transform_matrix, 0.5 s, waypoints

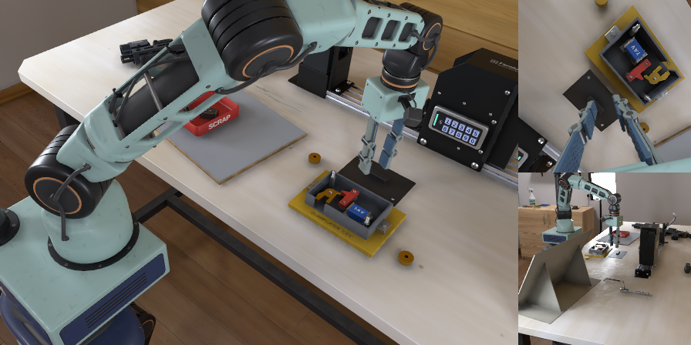R 509 -262 71, -1 1 -100, -90 45 1, 35. Base. Camera -205 -543 697, 57 46 -68, 65 -76 4
matrix: -0.446 -0.895 -0.006 0.509 -0.895 0.446 0.014 -0.262 -0.009 0.012 -1.000 0.071; gripper: 0.035
base: 0.000 0.000 0.000

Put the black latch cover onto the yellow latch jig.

matrix: -0.008 -1.000 0.004 0.536 -1.000 0.008 0.012 -0.263 -0.012 -0.004 -1.000 0.053
